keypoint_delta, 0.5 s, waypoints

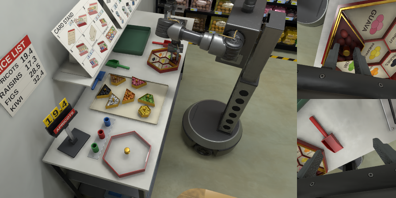R 164 983 1631, 0 100 0, 56 0 83, 110. L 191 1134 1314, 0 100 -1, -99 0 12, 31. Base. Camera 1186, 0 78 63, 100 1 0

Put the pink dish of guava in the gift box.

R500500500 L495481495488500502511500499 B500500500
